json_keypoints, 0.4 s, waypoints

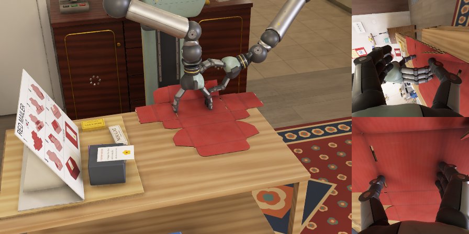R 494 -33 19, 1 1 -100, -2 100 1, 117, tips 0 -68 145, 23 66 147, 0 66 147, -23 66 146. L 412 52 86, 0 -93 -37, 19 36 -91, 80, tips 0 50 145, 23 -48 147, 0 -48 147, -23 -48 147. Base. Camera 2059 -471 934, -84 20 -51, 24 97 -2
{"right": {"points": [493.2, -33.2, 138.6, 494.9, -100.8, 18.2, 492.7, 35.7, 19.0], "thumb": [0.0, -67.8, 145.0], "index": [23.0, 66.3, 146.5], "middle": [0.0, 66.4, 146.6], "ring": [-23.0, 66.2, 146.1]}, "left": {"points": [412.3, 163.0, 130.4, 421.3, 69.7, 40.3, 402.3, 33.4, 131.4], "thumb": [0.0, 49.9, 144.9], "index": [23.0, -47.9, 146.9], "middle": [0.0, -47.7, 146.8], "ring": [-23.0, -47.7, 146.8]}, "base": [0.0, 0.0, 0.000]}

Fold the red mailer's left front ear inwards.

{"right": {"points": [490.8, -34.3, 129.0, 493.0, -94.7, 8.7, 489.7, 27.2, 9.3], "thumb": [0.0, -59.8, 146.0], "index": [23.0, 61.0, 148.2], "middle": [0.0, 64.3, 147.4], "ring": [-23.0, 66.4, 146.0]}, "left": {"points": [419.7, 171.4, 133.5, 428.6, 77.9, 43.8, 409.9, 41.8, 134.8], "thumb": [0.0, 49.0, 144.9], "index": [23.0, -48.2, 146.9], "middle": [0.0, -48.0, 146.8], "ring": [-23.0, -48.0, 146.8]}}
